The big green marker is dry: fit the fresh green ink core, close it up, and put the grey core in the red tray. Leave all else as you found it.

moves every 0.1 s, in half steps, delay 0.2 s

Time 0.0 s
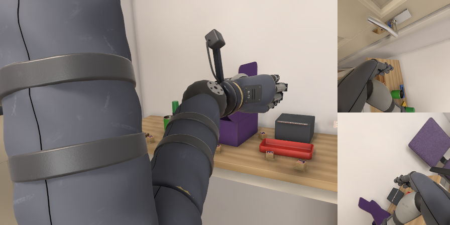C515 R544527398513507599599503486096t515488623i521606624m504606625r487607622l472604602e485544282 L430541473585500553548458423096t515512623i521394624m504394625r487393622l472396602e336521386

hold
B505500500
B517500500
B532500500
B545500500
B553500500
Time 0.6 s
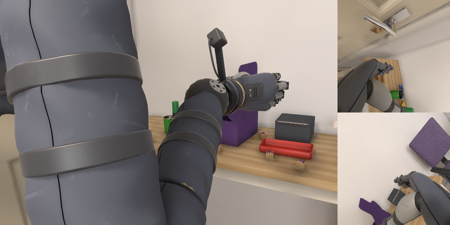C515 R548526402513507599599502486096t515488623i521606624m504606625r487607622l472604602e490544287 L434540476585500553548458423096t515512623i521394624m504394625r487393622l472396602e341521391

B555500500
B551500501
B543500501
B530500500
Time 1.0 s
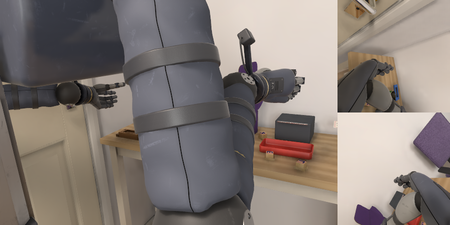C515 R566527420513507599599503486096t515488623i521606624m504606625r487607622l472604602e507544304 L452541494585500553549458423096t515512623i521394624m504394625r487393622l472396602e358521407

B514500500
hold
hold
hold
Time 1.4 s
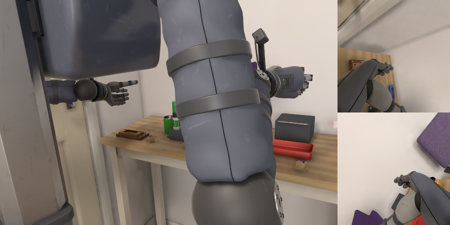C515 R572527426513507599599503487096t515488623i521606624m504606625r487607622l472604602e513544309 L457541500585500553549458423096t515512623i521394624m504394625r487393622l472396602e363521413

hold
hold
hold
hold
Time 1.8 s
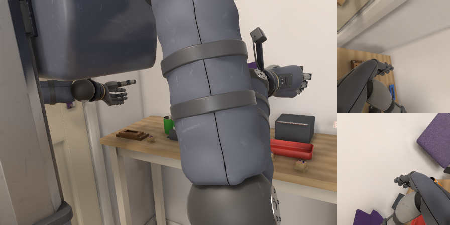C515 R571527425513507599599503487096t515488623i521606624m504606625r487607622l472604602e513544309 L457541500584500553549458423096t515512623i521394624m504394625r487393622l472396602e363521412

hold
hold
hold
R502494501e500494500 L502494501e500494500
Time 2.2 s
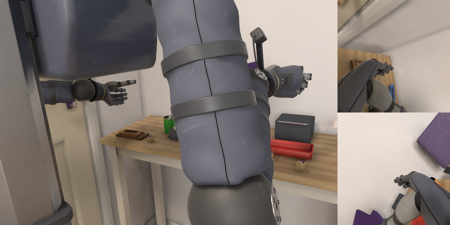C515 R571526425513507599599503487096t515488623i521606624m504606625r487607622l472604602e513544309 L456541499585500553548458423096t515512623i521394624m504394625r487393622l472396602e363521412

R500480500e500480500 L500480500e500480500
R498462499e500464500 L498462499e500464500
R498452499e503458499 L498452499e498454503
R500448500e507458500 L500448500e496454507
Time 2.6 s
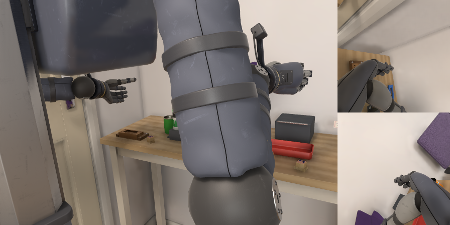C515 R571522425513507599599503487096t515488623i521606624m504606625r487607622l472604602e513540309 L457536499584500553548458423096t515512623i521394624m504394625r487393622l472396602e363517413

R502456501e504460501 L502454501e498458503
R500460500e500460500 L502460501e500460500
R500460500e498460499 L500460500e501460498
R500458500e500460500 L498460499e501460498
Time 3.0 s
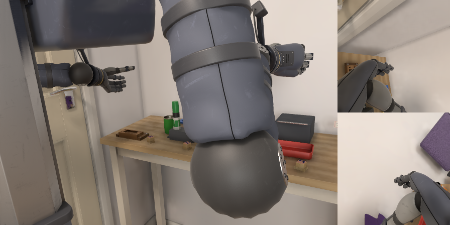C515 R571512425513507599599503487096t515488623i521606624m504606625r487607622l472604602e514531309 L457526499585500553549458423096t515512623i521394624m504394625r487393622l472396602e362507413

R500462500e497460501 L500464500e501462498
R500476500e491462499 L500476500e506468494
R500492500e491478499
hold
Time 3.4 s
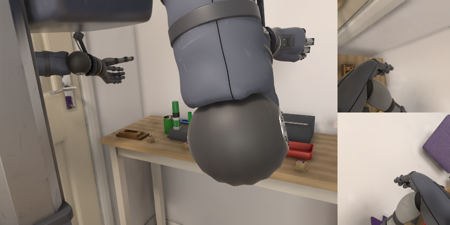C515 R571504425513507599599503487096t515488623i521606624m504606625r487607622l472604602e513522309 L457518499585500553549458423096t515512623i521394624m504394625r487393622l472396602e363499413

hold
hold
L500498500
hold
Lr500504501
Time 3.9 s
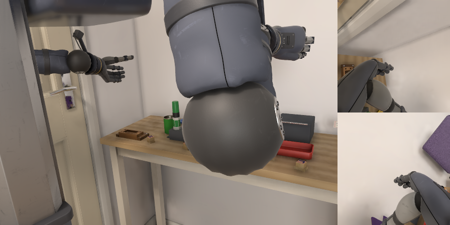C515 R571504425513507599599503487096t515488623i521606624m504606625r487607622l472604602e513522309 L457518499585500553548458423096t515512623i521394624m504394625r487393622l472396602e363498412

Li501500500m501500500r500524499l501512505
Li502500500m502500500r501557481l504543504
Li502500500r502558455l507562480
Lr503536451l505548456
Ll502520458
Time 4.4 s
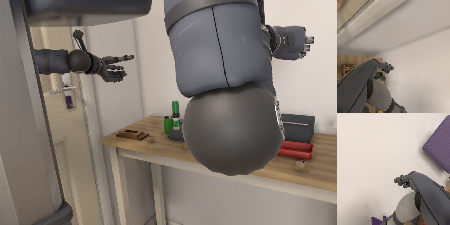C515 R571504425513507599599503487096t515488623i521606624m504606625r487607622l472604602e513522309 L456518499585500553549458423096t515512623i523395624m505394625r488439612l474427609e363498412

Lr501501490l501502479
Lr500500494l501499492
hold
Ri499500500m500490500r500497501 Lr500500498l500500498
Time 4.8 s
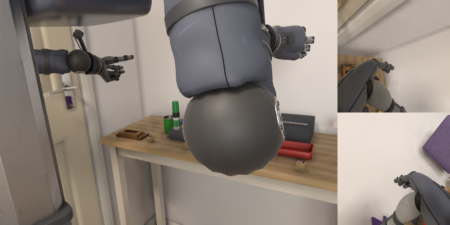C515 R571504425513507599599503487096t515488623i521606624m504606625r487607622l472604602e513522309 L456518499585500553549458423096t515512623i523394624m506394625r490460570l479462563e363498412

Ri497500500m500466493r500476499l501488505 Lr500500499l500500499
Ri495500500m501446471r501442481l504457504
Ri495500500m502452457r502441455l507438480
Rm501475463r502464451l505452456
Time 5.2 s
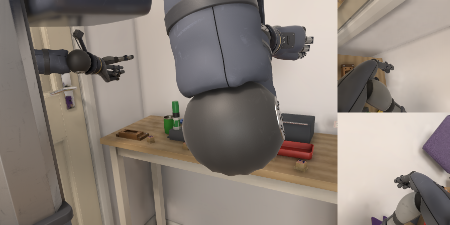C515 R571504425513507599599503487090t515488623i519606624m504581621r487589622l473596606e513522309 L456518499585500553549458423096t515512623i523394624m506394625r490460567l479461560e363498412

Rr501490469l502480458
Rm501498493l501498479
Rm501500495
Rr501500498l501500498
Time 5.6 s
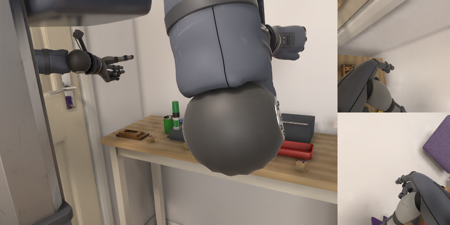C515 R571504425513507599599503487072t515488623i515605624m506544579r489539571l478538565e513522309 L456518499585500553549458423096t515512623i523394624m506394625r490460566l479461560e363498412

Rr501500498
Rr500500498l500500498
R496502502498498499500t500506502i500488502r500501497l500501498 L505506503502502501500t500494501i500510501m500507500
R489510509492492497500t500512502i500483502 L517522514507508504500t500488501i500515501m500512500
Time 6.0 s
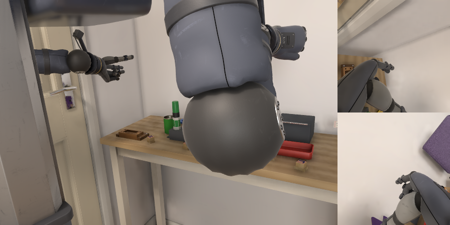C515 R571504425513507599599503487072t515488623i515605624m507544575r490539568l479538561e513522309 L456518499585500553549458423096t515512623i523394624m506394625r490460566l479461560e363498412

R481520521485484494500t500511501i500485501 L534540528512516511500t500488501i501513500m500512500
R468532536473476489500t500511500i500489500 L560556540521530519500t500487500i501511500m500512500
R457540546467470488500t500509500i500489500 L582564543530544527500t500488500i500512500m500512500
R454544551463468487500t500510500i500489500 L596562536536554536500t500487500i500511500m500512500
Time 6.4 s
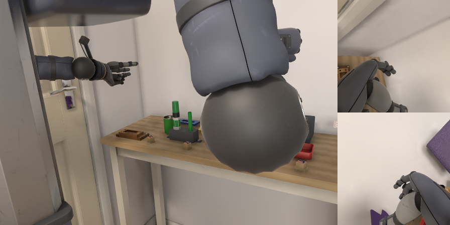C515 R566509429503518598600497498050t515501625i515587626m507544575r490540566l479539560e521520308 L464526504591502542541469414073t515498624i524411625m506408625r490460566l479461559e368504419

R453544548463466487500t500510500i500489500e599472521 L601554522540558544500t500490500i500505500m500510500
R455542545465466488500t500509500i500495500e594470530 L596540507542558548500t500496500i500503500m500505500
R456542543465468488500t500509500i500494500e580474542 L587530496542558548500t500497500m501503500e549518560
R454542546465468488500t500509500e568476556 L577524489546558550500i500503500r500499499e555522540
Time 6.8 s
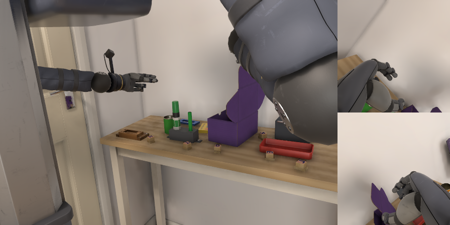C515 R555519440483544588597490524031t515513625i515574626m507544575r490540566l479539560e540515312 L486539508597525506505504400049t515485624i524421625m506421625r490460566l479461559e379510435

R450544548465466488500t500500499i500496499e562478569 L569520487551558554500t500493499i500505499m500504499r500500497l500499498e544506556
R448542552464466485500t500505499i501493499m500500498r500501498l500500498e554478577 L561514485555556554500t500498500i500501500m500502500r500499500l500499500
R450544553464466485500t500502500i500499500m500500499r500501500l500500499 L551508486556554553500t500501500i500498500m500499500r500500501l500500501
R450544553463466487500t500507499i500496499m500500499r500500499 L542502485558554549500m500498500
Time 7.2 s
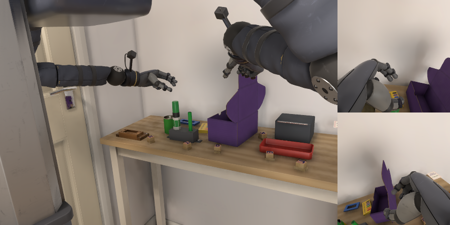C515 R544530449469568567587491549022t515519624i515568625m507544574r490540566l479539559e553510327 L501544505577562484456532416041t515481624i524426625m506424625r490460565l479461558e389512447

R452540550466468489500t500502500i500503500m499500501r500500501l500500501 L537496484560554548500m500499500
R463530537474476492500i500503500 L531490482559556545500
R477520523483484493500 L523488480555558544500
R489508509 L511494481545558545500
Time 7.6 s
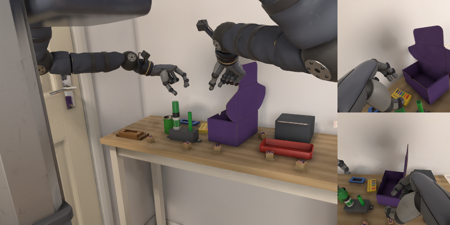C515 R534539459464584541573498569018t515523624i516569625m506544574r490541566l478539559e558507345 L508545502543590494416537459046t515484624i524423625m506423625r490460566l479461560e395506463

R496502502498498499500 L496502485531554543500
R501498498 L478506497513544538500
L469508510498530532500
L472506517492514523500
